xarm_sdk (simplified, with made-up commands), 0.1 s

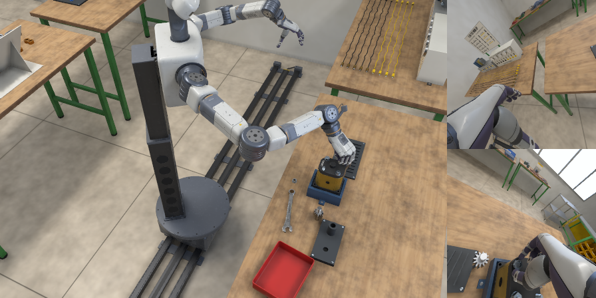R 615 -482 183, 1 1 -100, 56 -83 0, 12, tips 15 28 124, 15 66 125, 6 44 74, -10 41 65, -22 40 59. L 590 205 298, 0 0 -100, -100 0 0, 96, tips 15 12 123, 21 -106 124, 4 -106 125, -13 -107 122, -28 -104 102. Base. Camera 9 -1438 1372, 9 68 -73, 99 -17 -3
right.set_servo_cartesian([615.1, -481.5, 183.1, -179.9, -0.5, 34.1])
right.set_gripper_position(108)
right.move_thumb(15.2, 27.6, 124.2)
right.move_index(15.2, 65.9, 125.3)
right.move_middle(6.4, 43.7, 73.8)
right.move_ring(-9.6, 40.6, 64.6)
right.move_little(-21.8, 39.7, 58.7)
left.set_servo_cartesian([590.1, 204.8, 297.8, -180.0, 0.0, -90.0])
left.set_gripper_position(850)
left.move_thumb(15.0, 12.0, 123.1)
left.move_index(21.1, -105.6, 124.2)
left.move_middle(4.0, -106.2, 125.3)
left.move_ring(-12.6, -106.9, 121.5)
left.move_little(-28.2, -104.4, 102.2)
base.move(0.0, 0.0, 0.0)

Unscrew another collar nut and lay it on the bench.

right.set_servo_cartesian([615.8, -481.0, 183.1, -180.1, -0.1, 2.1])
right.set_gripper_position(107)
right.move_thumb(15.0, 27.4, 124.2)
right.move_index(15.1, 65.1, 125.2)
right.move_middle(6.3, 43.9, 73.9)
right.move_ring(-9.6, 40.7, 65.3)
right.move_little(-21.7, 39.7, 59.0)
left.set_servo_cartesian([590.4, 205.1, 297.6, -180.0, 0.0, -90.0])
